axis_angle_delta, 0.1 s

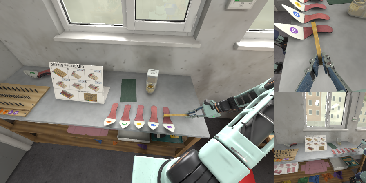R 434 -181 42, 10 63 -77, 98 9 20, 13. Base. Head 6 49. Camera -3 143 757, 66 7 -75, 10 -99 0

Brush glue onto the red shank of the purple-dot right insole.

position: -1.7 0.0 -0.5; rotation: 0.04 -1.00 0.00 4.3; gripper: 0.9
base: 0.0 0.0 0.0
head: -0.2 -0.1
